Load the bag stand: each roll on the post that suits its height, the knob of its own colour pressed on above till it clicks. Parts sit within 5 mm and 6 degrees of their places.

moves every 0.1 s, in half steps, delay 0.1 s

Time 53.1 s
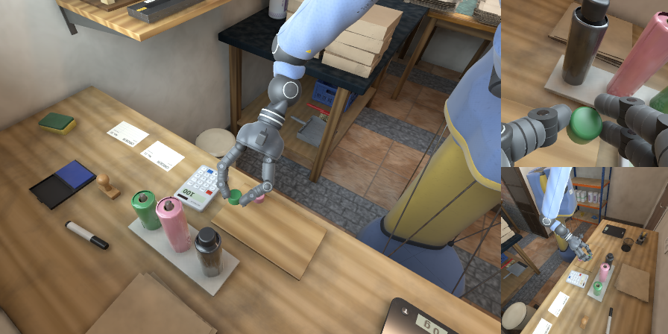C550 R492635345461566435408481535023t500476676i515518676m485525678e564490352

R399460509499482502500t500505499i500501500m500491498e459528545
R399464511499482502500t500506498m500490497e454534547
R398464507499484502500t500507498i500499500m500489497e452536559
R400466501499484502500t500509497i500498499m500488496e457526587
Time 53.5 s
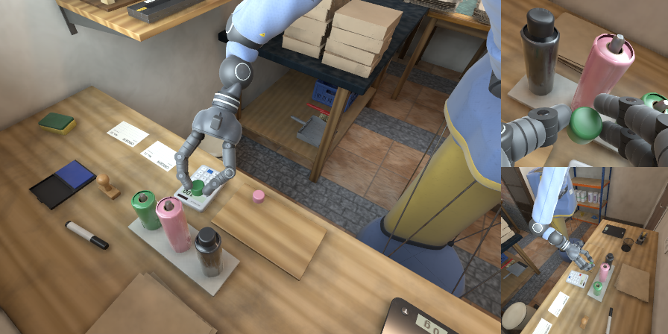C550 R471628346471566431404481522023t500476676i515518677m485525678e558493360

R401468491499486502500t500511497i500496499m500486496e456530589
R404472477499488502500t500512496i500496499m500485496e453546562
R411480463499490502500t500513495i500496498m500484495e454558535
R432486459499494502500m500483494e460554524
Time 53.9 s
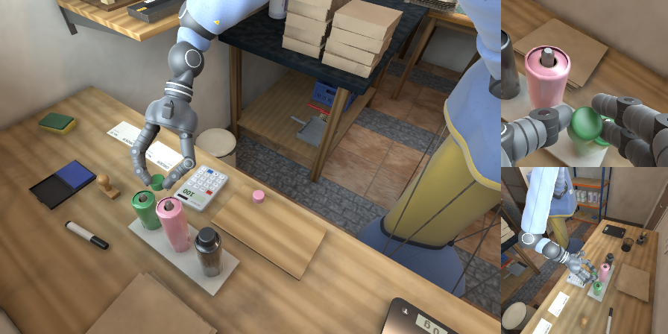C550 R450622344479566428402481511021t500477676i515515676m485525679e550499374

R456492470499498502500t500513495i500497499m500481494
R480492485
Rt500510497i500500501m500482495
Rt500505499i500504502m500486496
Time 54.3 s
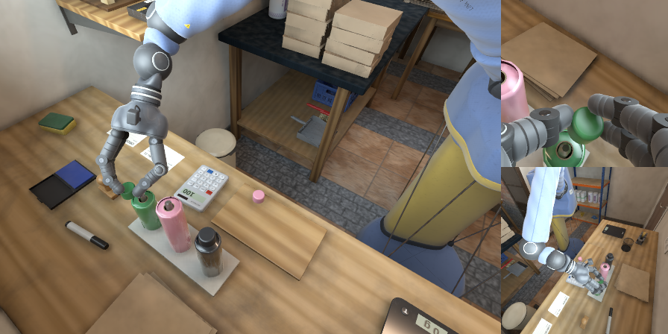C550 R438621337482566427402481507018t500478676i515512674m485526679e545505377

R504496501497500501500t500504499i500506502m500487496
hold
hold
Rm500489497
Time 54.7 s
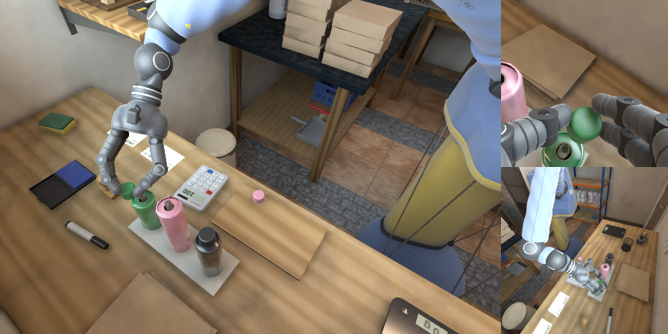C550 R438621337481565427402480507022t500476677i515517676m485525679e545505377

hold
R506494500
R506494500
hold
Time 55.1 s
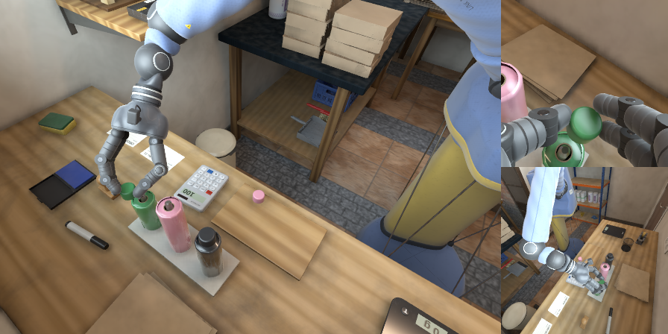C550 R439620337481565427402480507023t500476677i515518676m485525679e545505377

hold
R514504515503500503500
R524514528505500504500
R523522525505500504500
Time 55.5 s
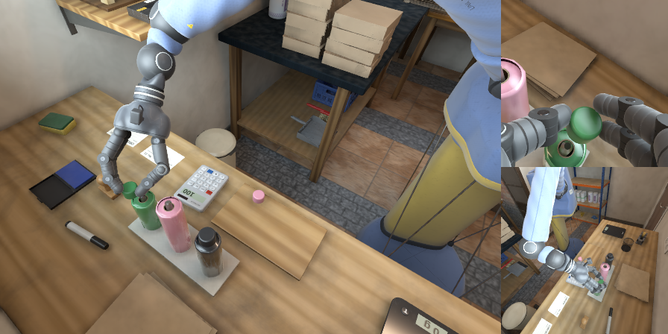C550 R440621339480566427403479507023t500476677i515518676m485525679e546504376

R514526515
R506526506
R503522503
R504518501
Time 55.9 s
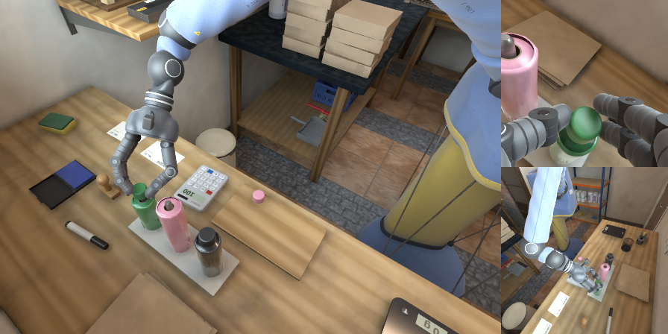C550 R442627341480567428403478507023t500476677i515518676m485525679e545506374

R504512501
R504506499e486518514
hold
Rt500507498i500499500m500488496
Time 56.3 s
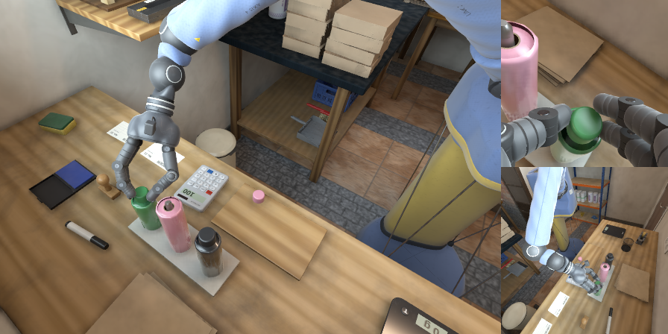C550 R442630341480567428403478507023t500476677i515518676m485525679e544507375

Rt500509497i500498499m500487496
Rt500507498m500490497
Rt500502499i500499500m500497499
Rt500499500i500502501m500501500
Rt500497500i500504501m500502500
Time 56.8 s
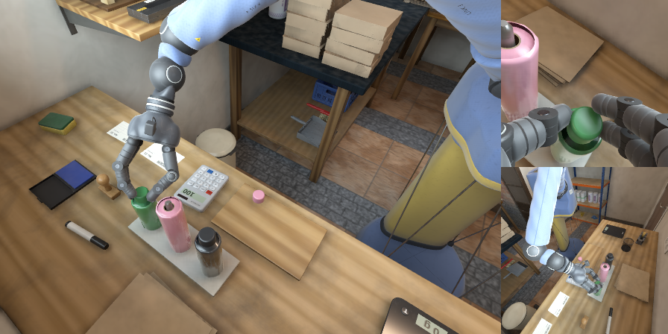C550 R442630341480567428403478507023t500476676i515516676m485526679e544507375

Rt500496500i500505500m500503500
Rt500496500i500506500m500504500
Rt500493500i500511501m500506500
Rt500494500i500510501
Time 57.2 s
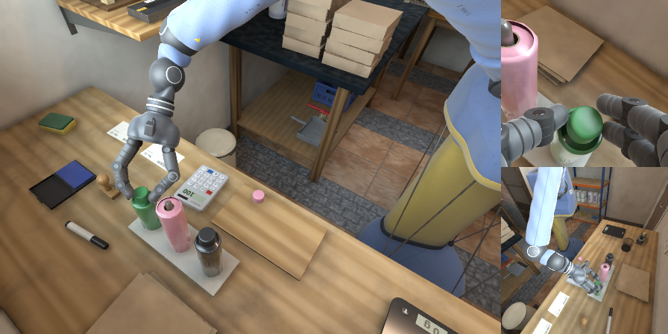C550 R442631341480567428403478507032t500471677i515522676m485529679e544507375

Ri500508501m500502499
hold
R501494503
R501480503i500502501
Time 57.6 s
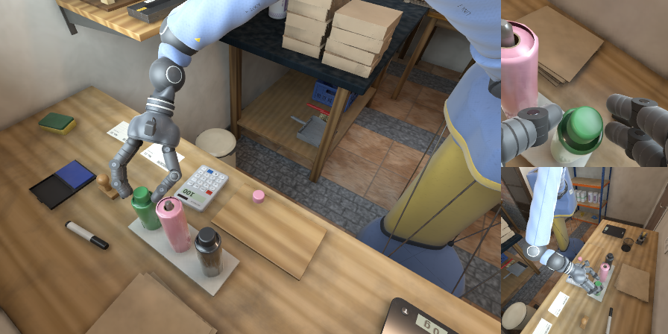C550 R442630341480567428403478507043t500466677i515531677m485532678e544507375

R504464501
R509458499
R515462501499502497500
R528476499498506493500
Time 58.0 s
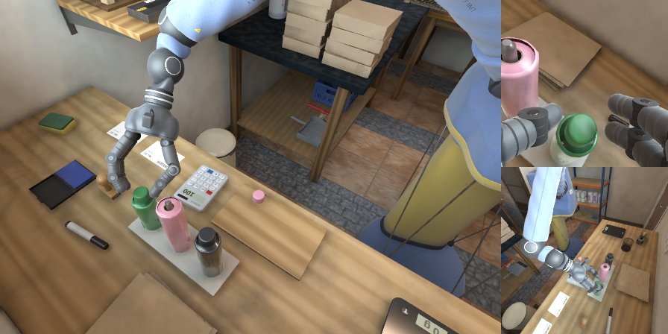C550 R443624341480567429403478507044t500466677i515533678m485532678e546504374

R541488497497508490500
R539500497497508490500
R528508499498506493500e495504507
R515518501
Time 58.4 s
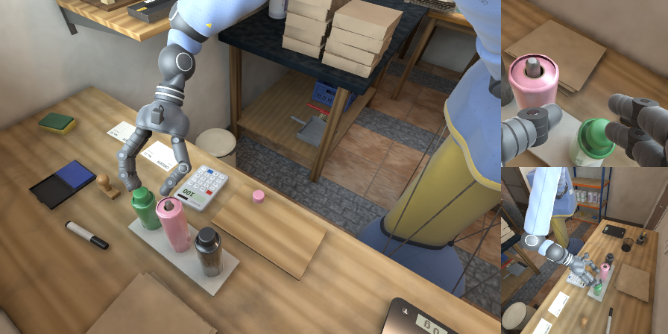C550 R449623340480567429402484513044t500466677i515533678m485532678e550500372

R508522501
R504524501
R504530501
R502534501
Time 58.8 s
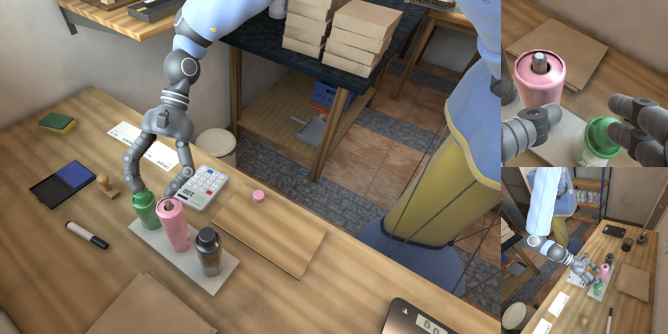C550 R451625340478566428402483513045t500466677i515533678m485534677e549500372

R502536501m500497502
hold
R499534502m500496504
Rm500495504
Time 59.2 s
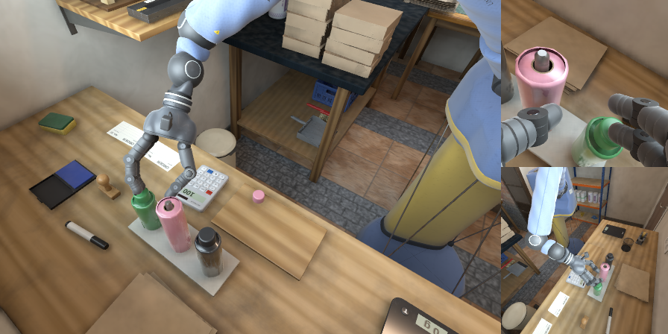C550 R451626340477566429403479513046t500466677i515533678m485535676e549501371

hold
R499532502t500498500i500502500m500497505
R499522502
R499508502m500499504
R499492502
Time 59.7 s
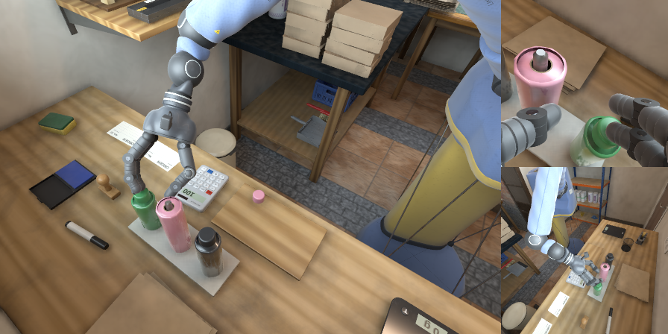C550 R451626340476566429403479513046t500465677i515534678m485533678e549501370

R506476502e499494521
R531476509498504493500m500503502
R561482519497510497500m500503500
R589500529496518501500m500502498
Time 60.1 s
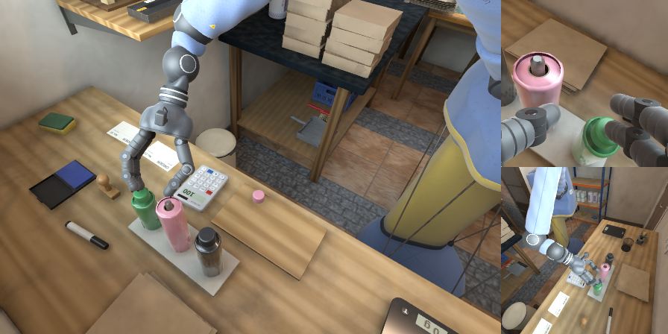C550 R452624341478567429402484514047t500464677i515535678m485532681e552497371

R601518533495524502500e526470486
R604540536495530502500m500501498e521478488
R602550536495534502500e514488490
R600552535496536505500e508494488
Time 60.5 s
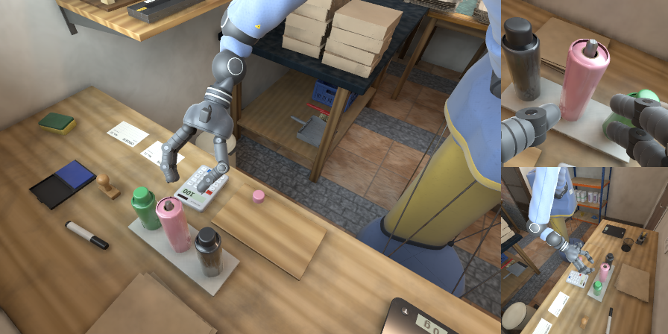C550 R471627348465564431407483531048t500464677i515535678m485534679e559489367

R603548534498536506500e505498491
R605542533499534504500e499502497
R605540533499534504500e490510505
R603538534499530504500
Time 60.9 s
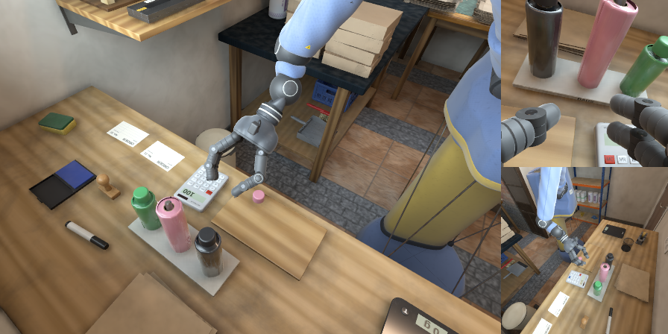C550 R491637355446560442419480555048t500464677i515535678m485534678e562486366

R597540532499526504500
R580534526499518502500
R557524520500512500500
R530512511
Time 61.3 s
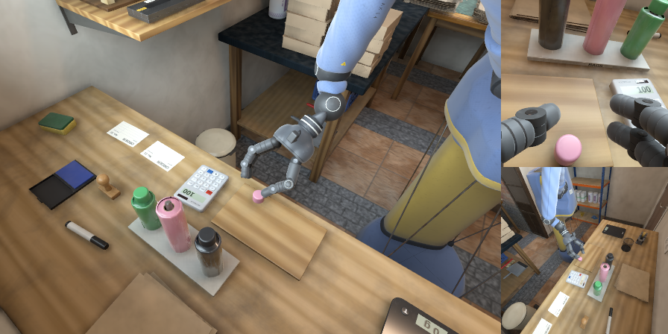C550 R510646362433558453432479570048t500464677i515535678m485535678e557490371

hold
hold
hold
hold
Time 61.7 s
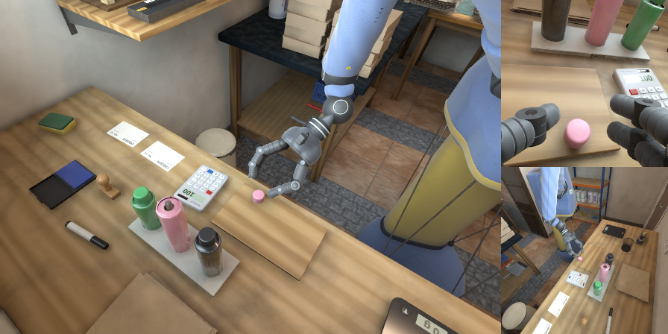C550 R514647363433558455433479572048t500464677i515535678m485535678e555492374

hold
R501498503
hold
R501498503
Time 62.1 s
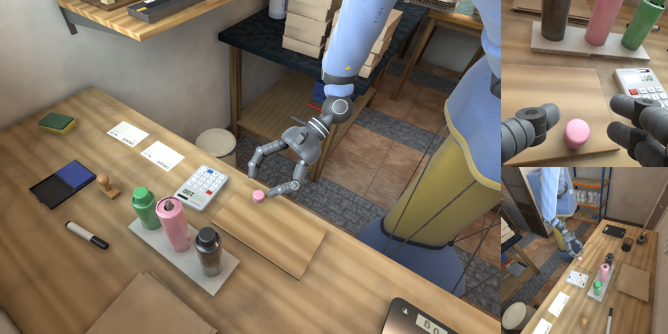C550 R513648363433558455433479572048t500464677i515535678m485535678e555492374

hold
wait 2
R499524497499500502500
R496550494497500501500e450558540
R491560495497500501500
